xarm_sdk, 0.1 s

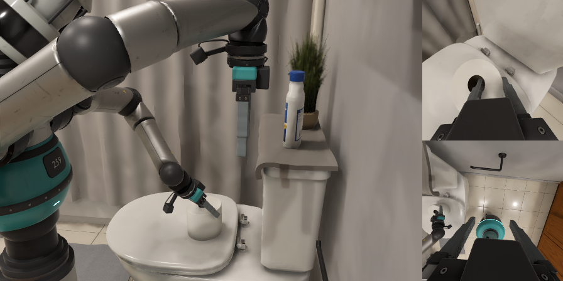R 447 14 500, 0 0 -100, 0 -100 0, 80. L 329 435 95, 43 48 -77, 74 -67 0, 41. Camera 478 -643 742, -13 93 -35, 99 14 0
right.set_servo_cartesian([447.5, 14.0, 499.8, -180.0, 0.0, 0.0])
right.set_gripper_position(850)
left.set_servo_cartesian([329.0, 435.5, 95.1, 179.9, -39.7, 48.2])
left.set_gripper_position(441)

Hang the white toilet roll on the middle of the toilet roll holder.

right.set_servo_cartesian([447.4, 13.9, 499.8, -180.0, 0.0, 0.0])
left.set_servo_cartesian([329.0, 435.4, 110.1, 180.4, -40.0, 47.9])
left.set_gripper_position(388)
